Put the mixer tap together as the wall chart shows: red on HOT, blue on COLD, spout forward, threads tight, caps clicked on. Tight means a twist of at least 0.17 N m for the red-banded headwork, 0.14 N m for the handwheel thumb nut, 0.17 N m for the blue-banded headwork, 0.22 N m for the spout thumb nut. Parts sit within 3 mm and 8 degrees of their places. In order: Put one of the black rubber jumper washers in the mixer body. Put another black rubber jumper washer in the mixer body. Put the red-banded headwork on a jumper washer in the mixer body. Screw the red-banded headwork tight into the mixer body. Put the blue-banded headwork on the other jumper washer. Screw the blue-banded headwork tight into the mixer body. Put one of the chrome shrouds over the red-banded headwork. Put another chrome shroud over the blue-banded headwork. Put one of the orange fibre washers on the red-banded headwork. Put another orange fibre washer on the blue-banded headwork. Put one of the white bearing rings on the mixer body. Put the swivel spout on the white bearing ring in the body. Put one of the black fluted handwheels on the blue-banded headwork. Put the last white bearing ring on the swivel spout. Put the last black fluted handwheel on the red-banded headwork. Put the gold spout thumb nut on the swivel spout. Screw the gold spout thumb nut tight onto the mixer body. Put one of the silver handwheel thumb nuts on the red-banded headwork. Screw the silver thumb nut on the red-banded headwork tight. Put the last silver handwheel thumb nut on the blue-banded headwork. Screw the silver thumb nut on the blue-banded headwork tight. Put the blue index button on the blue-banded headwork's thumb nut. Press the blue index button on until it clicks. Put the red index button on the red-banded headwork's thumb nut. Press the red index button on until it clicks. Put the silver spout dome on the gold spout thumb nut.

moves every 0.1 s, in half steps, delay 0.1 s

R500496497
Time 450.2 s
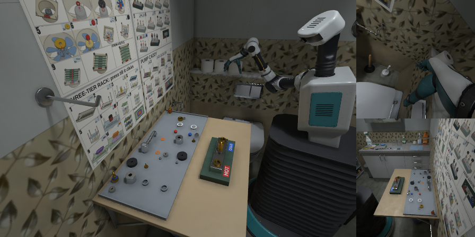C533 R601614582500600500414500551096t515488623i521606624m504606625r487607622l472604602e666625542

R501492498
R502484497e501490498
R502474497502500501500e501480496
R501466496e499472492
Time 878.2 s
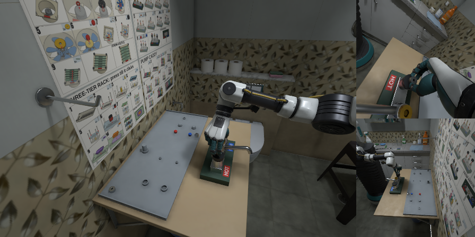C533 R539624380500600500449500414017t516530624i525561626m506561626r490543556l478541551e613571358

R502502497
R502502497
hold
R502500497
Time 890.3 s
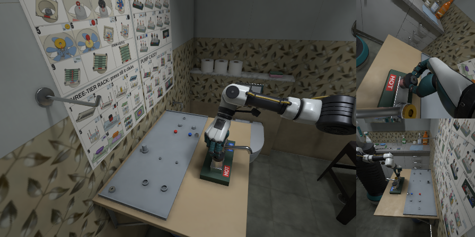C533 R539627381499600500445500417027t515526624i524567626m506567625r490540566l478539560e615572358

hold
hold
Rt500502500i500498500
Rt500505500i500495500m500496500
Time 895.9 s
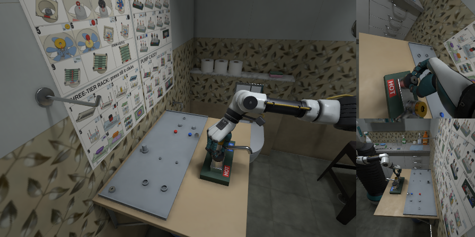C533 R539627381500600501415500447026t515526624i524567625m506567625r490540566l478539560e630574362

R501496496497428500500
R500494493498464499500
hold
hold
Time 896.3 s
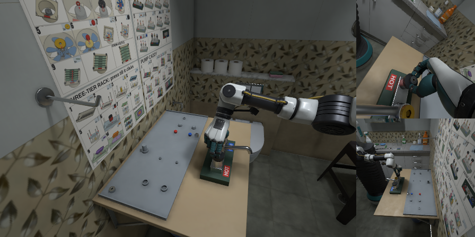C533 R539627381499600500448499414026t515526624i524567625m506567625r490540566l478539560e613571357

R504496498500500500500
hold
hold
R502496497500502500500t500504500i500495500m500496500
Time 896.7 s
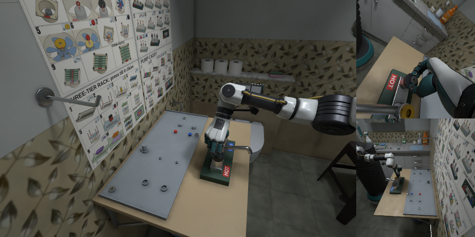C533 R539627381500600500449500414026t515526624i524567625m506567625r490540566l478539560e613571357

R502496497500506500500
R501496498500514500500t500504500i500494500m500496500
R501496498502526501500t500499500i500496500m500496500
R503496500502550501500t501506498i499497499m500498499r500500499l501500499
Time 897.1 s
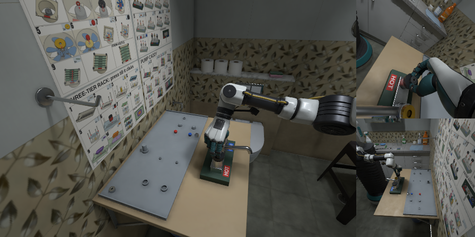C533 R539627381500600500445500417020t515528624i524563626m506564625r490540566l478539560e614572358

R504496498500570500500t502514496i499494498m499496498r500500497l501500497
R504496498500578500500t503521493i498490496m499493496
R502496497500578500500i498489496r500500497
R501496496499578502500t504519494i498488496m500492497r500500497l501500497
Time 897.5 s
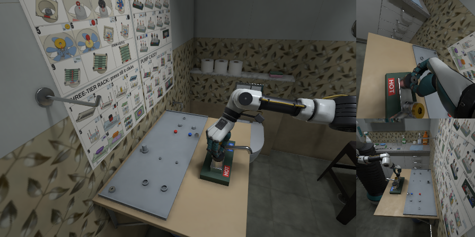C533 R539627381501600500414501449016t514531623i524563626m506562624r490540564l479539557e631574362

R501496496500578503500
R500494497502578501500r500500497
R500496497500582500500i498488496r500500497l500500498
R498496496500588500500
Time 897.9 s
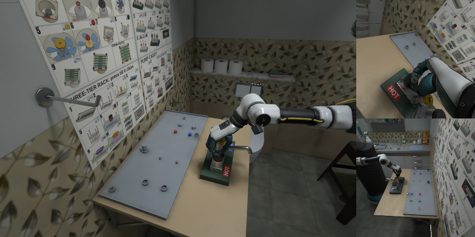C533 R539627381500600500400500504016t513532623i524563625m506561624r490540561l479539555e641578360

R498496496502594501500
R500496497502602501500t505519494r500501498l500501498
R500496497501608498500
R498496499501610498500
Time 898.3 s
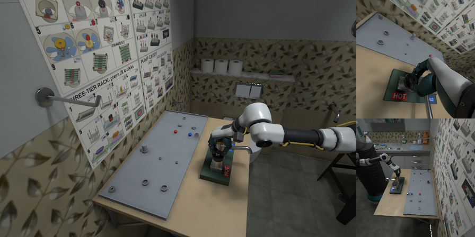C533 R539627381499600499425500567015t513531624i524562625m506561624r490540558l479539553e636590346

R497496498501610498500r499501499l500501499
R498494499501612498500
R498496499501610498500
R498496499501610498500t506520493r500502499l500501500
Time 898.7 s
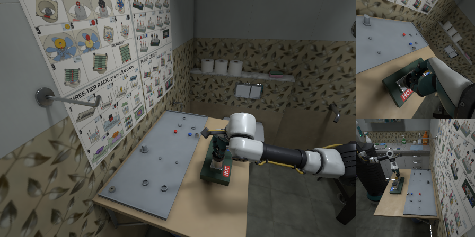C533 R539627380499600499497501600016t513531624i524562625m506560624r490541556l478541551e616594330

R498494499500608497500
R498494499500604497500
R498494499501596498500
R500494497501566498500
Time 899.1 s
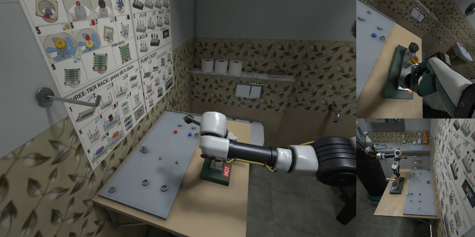C533 R539627380499600499561501579015t513531624i524562625m506561624r490543556l478542551e594582326

R501494498
R501494498500506500500
hold
hold
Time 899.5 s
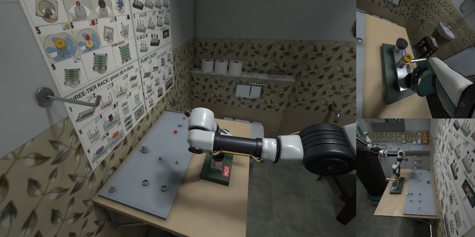C533 R539627380500600500586500550015t513531624i524562625m506561624r490543556l478542551e587575327

R500494500500498500500t506517495i498489497m500494498
R500494500500494500500t503507498i499496499m500498499
R500494500500486500500t500499500i500501500m500501500
R500494500500474500500t500497500i500503500m500503500
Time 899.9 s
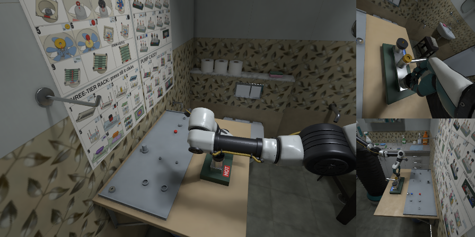C533 R539627380500600500586500552016t513531624i524563626m506561625r490543556l478542551e587575327

R500494500500450500500t500497500i500503500m500503500
R501496498500428500500t500498500m500502500
R502496497500410500500
R504496498500398500500
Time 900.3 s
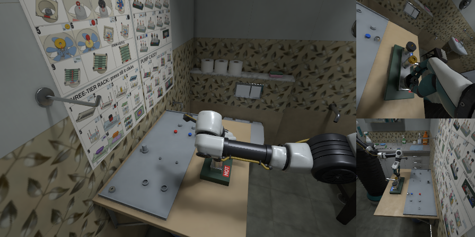C533 R539627381500600500563500578023t513528624i524566626m506565625r490543556l478542551e596584326

R504496498502392501500i500501500r500500501l500500501
R502498497502390501500
R501496498500392500500m500501500r500499502
R501496498500392500500t501500500l501498502
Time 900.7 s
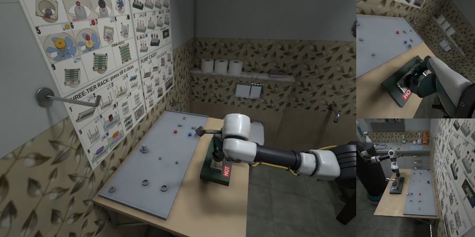C533 R539627381500600500490500599024t513527624i524567626m506565625r490543557l478542552e617594330

R501496498499392502500r500499502
R500498497499394502500l501499502
R500496497499396502500t501500500m500501500r500498503l501499502
R501496498497404500500r500498504l501498503
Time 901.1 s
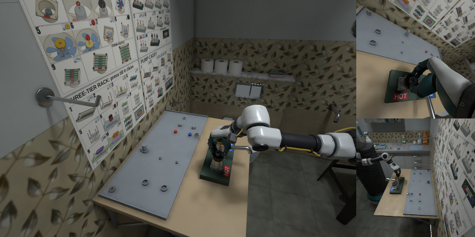C533 R539627381500600501421500562025t514527624i524567626m506566625r490542559l479540554e636589347

R501496498497412500500r500498504
R500496500499418502500r500500502l500500502
R499496502499422502500r500500502l500500502
R499496502498424499500r500500502
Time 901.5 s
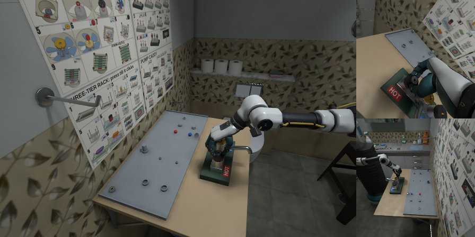C533 R539627380500600501400500499025t515527624i524567626m506567625r490539563l479538557e641578360

R500496500498424499500r500500502l500500502
R500496500498422499500r500500502
R500496500500416500500r500501501
R500496497499412502500l500501501
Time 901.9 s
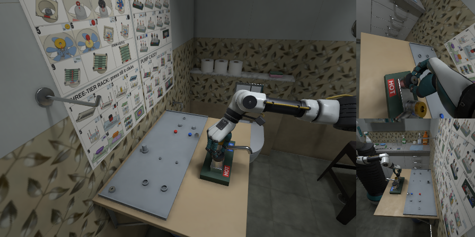C533 R539627381500600501416501445025t515527624i524567626m506567625r490540565l479538559e630574361

R501496496497434500500
R502494494498470499500
hold
R504496498t500499501
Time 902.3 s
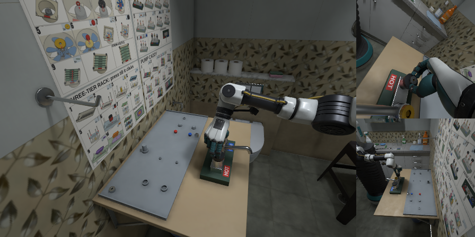C533 R539627381499600499449499414025t515527624i524567626m506567625r490540566l478539560e613571357

hold
Rt500501500i500496499m500499500
R500496497500502500500t501506500i500493500m500496501
R502496497500504500500
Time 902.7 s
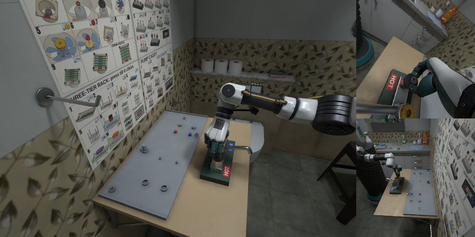C533 R539627381500600500449499414026t514526625i524566626m506567625r490540566l478539560e613571357

R502496497502512501500t500501500i500496500m500496500
R502496497502522501500t500503499m500499499
R503498500500542500500t501512497i499494498m500496498r500500499l501500498
R503496500500564500500t502521494i498491497m500493497r500500497
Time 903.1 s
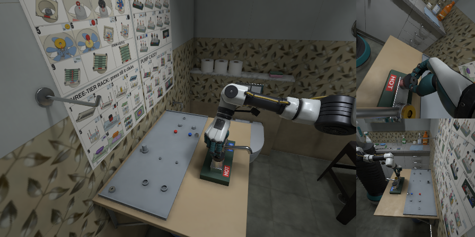C533 R539627380499600500442500419020t515527625i524562626m506563625r490540566l478539560e617572358

R503496500500576500500t503522492i498489496m500491496l501500497
R501496498500578500500t503522492i497487495m500490496r500500497
R500496497500580500500t503516495i498489496m500492497r500500497l501500497
R500496497500578500500i498490497
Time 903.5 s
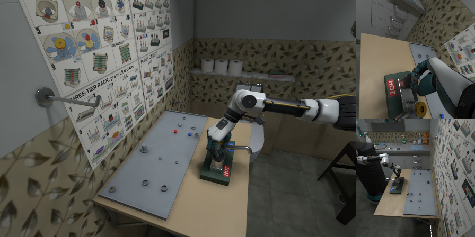C533 R539627381500600500409500458016t514531624i525561626m506562625r490540563l479539557e633574362

R500496497500578503500t504518494i498489496r500500497l500500498
R500496497500580503500t505520493i497488496m499491496r499500497l500500498
R500496497500586500500t505521493l500500498
R500496497498592499500r500501498l500501498
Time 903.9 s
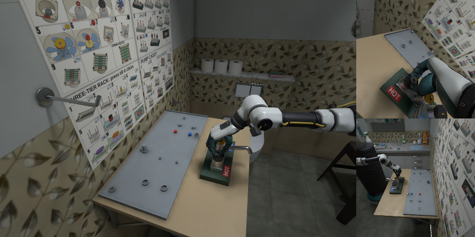C533 R539627381499600500400499507016t514531624i525561625m506562625r491540560l479539554e642580358

R500496497500600500500r500501498
R500496497501608498500
R498496499500610497500m500492497r500501499l500501499
R498496499500610497500
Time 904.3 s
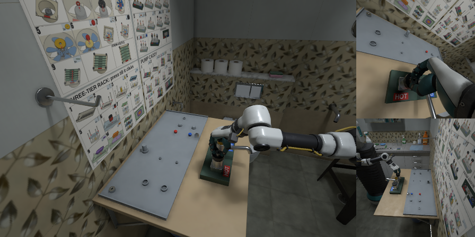C533 R539627381499600500435500576015t515531624i524561626m505561624r490541557l479540552e633592342

R500496497501612498500
R500496497501610498500t504521493m500494498r499501499l500501499
R498496499500612497500
R498496499498610499500t504520494r499501499
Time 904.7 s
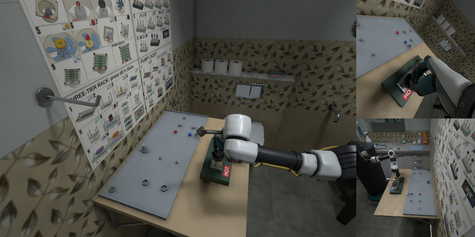C533 R539627381499600500510500599015t514530624i524561626m505560624r490542556l478541551e612593328

R500496497498604499500t505518495i498490497m501494498
R501496498498602499500r500501500
R501494498498576499500t507517495
R501494498498536499500t507516495i498491497m500495498
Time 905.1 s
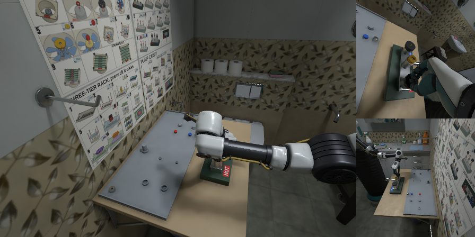C533 R539627381499600501577500563015t512531624i524560626m506561625r490543556l478542551e591579326

R501494498498510499500t507515496i498492497
Rt508514496m500495498
Rt507513496
hold
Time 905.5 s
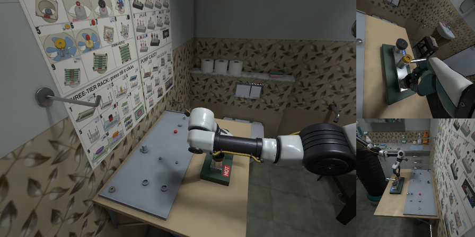C533 R539627381500600501587500550016t513530624i525560626m506562625r490543556l478542551e587575327

Rt503507499i499496499m500498499
R501494498497498500500t499500500i501500500m500500501
R501494498497490500500t499498500i500502500m500502500
R501496498498480499500t499496500i500504500m500504500
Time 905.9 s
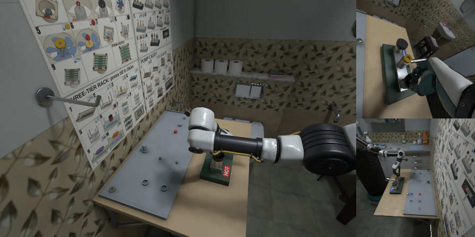C533 R539627381499600500586500551018t514529625i525561626m506562626r490543556l478542551e587575327

R501498496498462499500t500496499i500507499m500505499r500499502l500499501
R501496496500440500500t501497500i499506500m500505500r500497503l501497503
R504496495500420500500t501499500i499503500m500502500r500499505l500499504
R505496496500402500500t501501500r500499503l501498504
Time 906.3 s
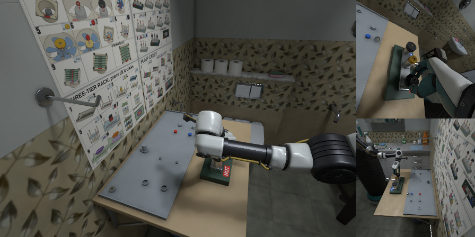C533 R539627381500600500564500577028t514525624i524568625m506568625r490541558l478540553e594582326

R504498498500392500500r500500502l501499506
R501498498500392500500t501501500r500501504
R501496498500392500500r500501504
R501496498500392500500
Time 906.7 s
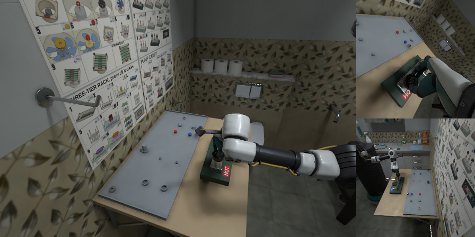C533 R539627381500600500491500600027t515526624i524568626m506568625r490541563l479539559e614593329

R500496497499390502500r500500502
R501496496499390502500r500499501
R501496496499392502500
R501498498499402502500r500499501
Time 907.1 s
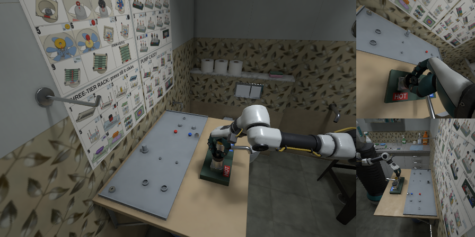C533 R539627380501600501422500562027t515526624i524567626m506568625r490541565l479539559e634591344

R500496500497406500500
R500496500497414500500
R498496499497422500500
R499496502497424500500
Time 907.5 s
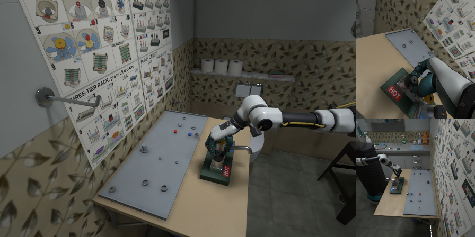C533 R539627380500600501400500506027t515526624i524567626m506568625r490540566l479539559e641579359

R499496502497422500500
R500496500498422499500
R500496497498418499500
R500496500500414500500
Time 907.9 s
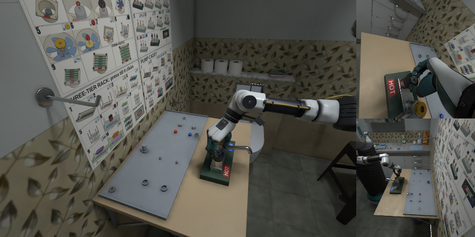C533 R539627381500600501416501445027t515526624i524567626m506568625r490540566l479539559e632574362

R500494497499420502500
R500494493497452500500
hold
hold
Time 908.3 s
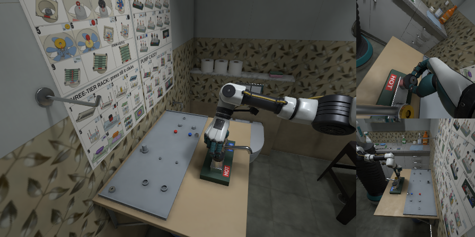C533 R539627380499600499449499414027t515526624i524567626m506568625r490540566l479539559e613571357

hold
hold
R501496498501502498500t500505500i500494500m501495500
R501496498500506500500
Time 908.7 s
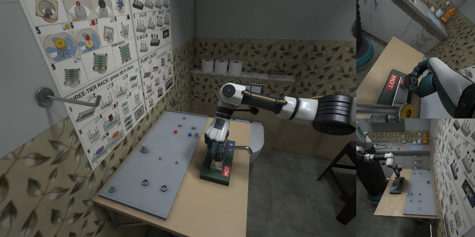C533 R539627381500600500449499414026t515526624i524567626m506568625r490540566l479539559e613571357

R501496498500514500500t500505500i500494500m500495500
R502496497502526501500t500499500i500496500m500495500
R504498498502550501500t500499500i500499500m500495500
R504498498500570500500t500502499i499497499m500500499
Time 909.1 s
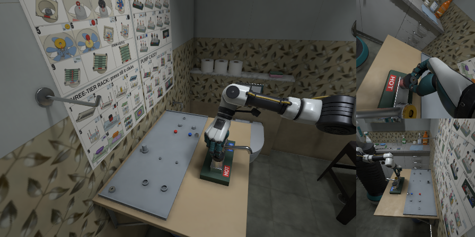C533 R539627381500600500440500420019t515528625i524562626m506562625r490540566l479539559e617572358

R503496500500578500500t501513497i499494498m500496498r500500499l500500499
R503498500500580500500t502522493i498489496m499491495r500500497l500500498
R501496498500578500500t503527491i497486495m499487494l501500497
R501496498500578503500t503525491i497486495m499487494r500500497
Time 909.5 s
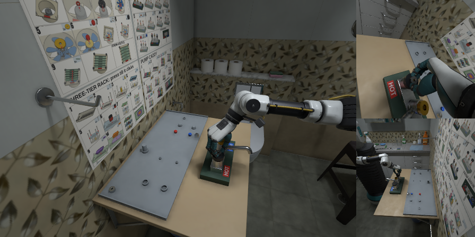C533 R539627381501600500405501469016t514531624i524561626m506562625r490540564l479539558e634574362

R500496497500578503500r500500497l501501497
R500496497500582500500i498485495
R500496497500590500500r500500497l500500498
R498496499500596500500t504524491i497486495r500500497l500500498
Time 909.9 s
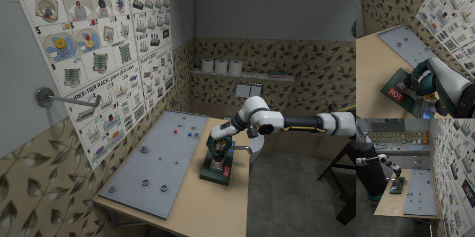C533 R539627380500600500404500527015t514531624i525560626m506562625r490540561l479540555e641581357

R498496499500606500500
R498496499501610498500r500501497l500501498
R500496500501614498500
R501496498501608498500
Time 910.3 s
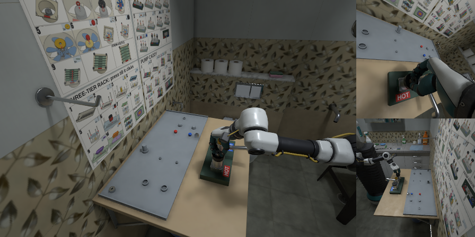C533 R539627380499600499451500587015t513531624i525560626m506561625r490541558l479540553e631593340

R501494498501570498500t507525491m500489495r499501499l500501499
R501494498500528497500
R504494498t512525491m499487495r500501499l500501499
hold
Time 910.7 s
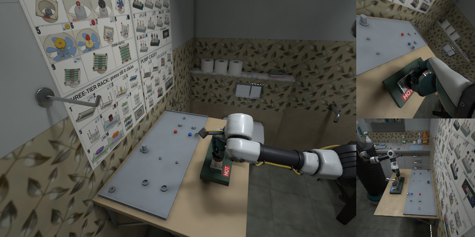C533 R539627380500600500491500600014t509531624i525559625m507562625r490542557l478541551e617594330

R504494498501504498500
R504496498500526500500t513525491r500501499
R504496498500554500500
R501496498500582500500
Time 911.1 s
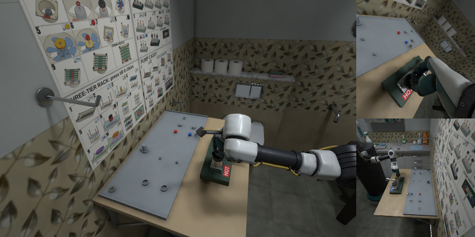C533 R539627381499600500503500600014t510531624i525560625m505560625r490543556l478541551e615594329

R497496498500600500500t513525490i496485494m500491495
R497494498500574500500t515525490m501494497
R497494498
Rt518524491i497485494
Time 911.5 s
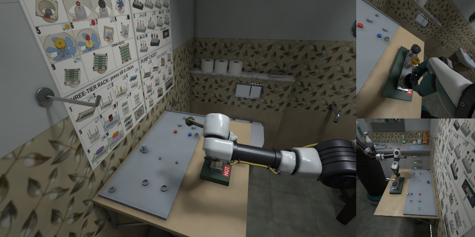C533 R540627380500600500555500583012t507533623i524560626m505559624r490543556l478541551e600586326

hold
Rt514520493i497488495m500493497
Rt506508499i498496499m500497499
Rt500499500i499501500m500501500
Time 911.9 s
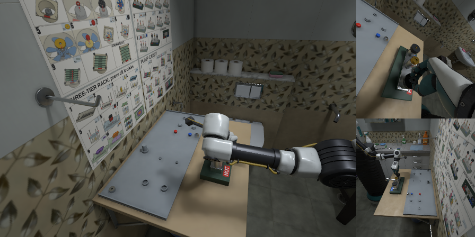C533 R540627380500600500555500583012t507533623i525560625m506559624r490543556l478541551e599586326

Rt500497500i499503500m500503500
Rt501495500i500505500m500505500
Rt505494500i499506499m500507500r500499502l501498502
Rt508495501m500507500r500498506l501498505
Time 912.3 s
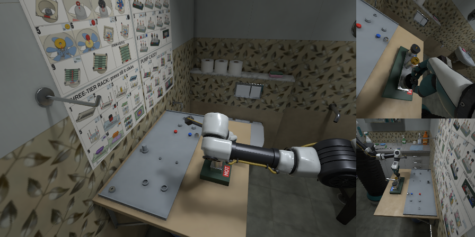C533 R539626381500600500556500583021t507528623i524565626m506564625r490543556l478541551e599586326

Rt507498501i499502500r500499504l500499504
Rt504500501m500501501r500499507l500499503
R502492497500486500500l500500502
R502488497500468500500t501501500i500499500m500498500r500499505
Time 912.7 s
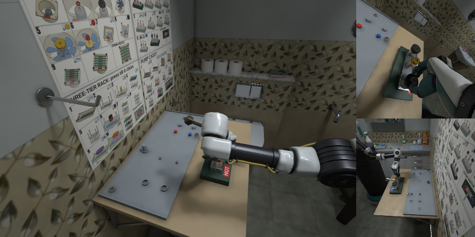C533 R539626381500600500555500584028t514525624i523568625m506569625r490541562l478539555e598586326

R503480500500444500500l500500502
R503474500500424500500
R502470497500414500500l500500502
R502470497500416500500
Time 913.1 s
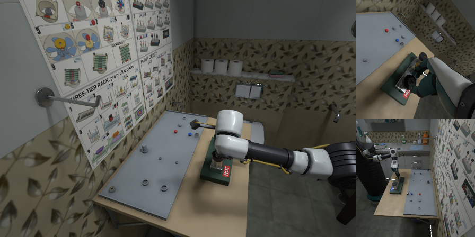C533 R539623381500600500513500599026t515526624i523567625m506567625r490540566l478539558e608591328

R502476497500430500500l501500502
R501482498502450501500
R500488497502472501500
hold
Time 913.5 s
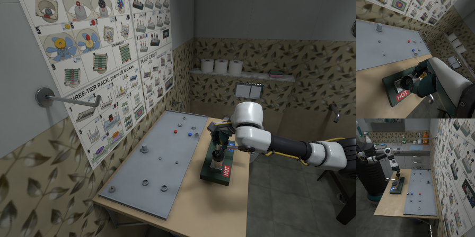C533 R539618381500600501467499594026t515526624i523567625m506567625r490540566l479539560e622593336

hold
hold
hold
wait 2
R501498498
